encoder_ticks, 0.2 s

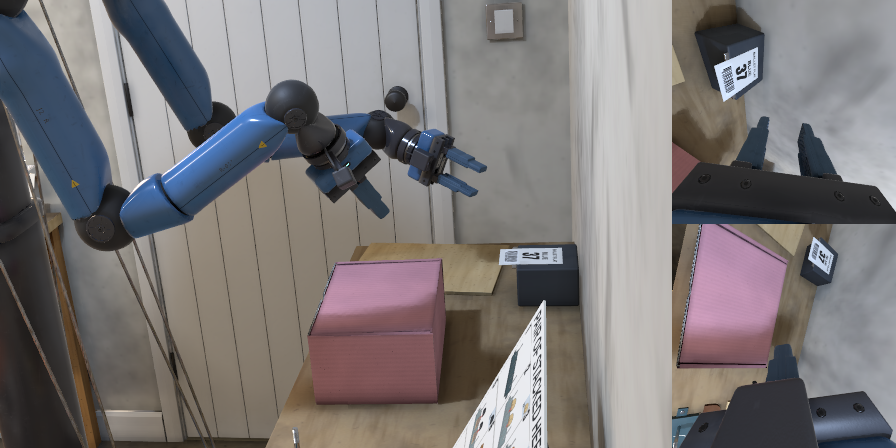R joints -9 11 112 18 -92 -106, 562 -66 296, 42 38 -82, 73 40 56, 0. L joints 22 15 72 66 -51 -156, 681 288 220, 84 -43 -34, 38 0 93, 39. Torso joints 824. Base. Camera 818 -1494 801, -21 92 -34, 98 19 -10
1941,2174,3319,2253,996,841,0,2299,2221,2871,2798,1469,270,39,824,0,0,2048

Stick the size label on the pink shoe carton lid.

1942,2178,3324,2254,987,844,0,2298,2220,2882,2791,1466,282,39,811,0,0,2048
